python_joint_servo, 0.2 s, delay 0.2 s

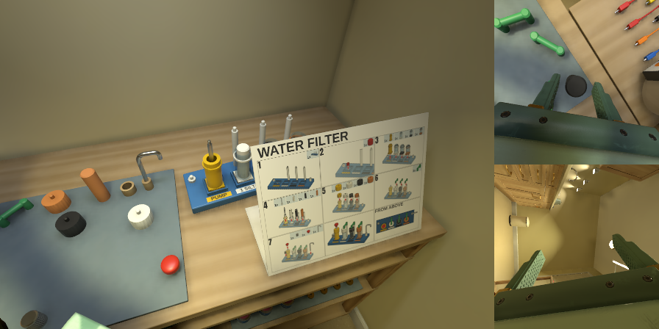R joints 5 21 -120 33 -64 109 -150, -191 -203 744, -79 54 29, 0 -47 88, 110. L joints 64 77 -71 32 113 -113 -19, 226 783 983, -40 7 -91, 18 98 0, 53. Torso joints 386. Base. Camera 126 27 1425, 67 23 -71, 33 -94 0
right.servo_j([0.091, 0.370, -2.092, 0.580, -1.116, 1.898, -2.617])
right.gripper.move(0.110)
left.servo_j([1.119, 1.352, -1.231, 0.562, 1.964, -1.965, -0.332])
left.gripper.move(0.053)
torso.move(0.386)
base.move(0.000, 0.000, 0.000)

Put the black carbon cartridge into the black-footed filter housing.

left.servo_j([1.120, 1.347, -1.231, 0.552, 1.960, -1.963, -0.337])
left.gripper.move(0.025)
base.move(0.000, 0.000, -0.001)
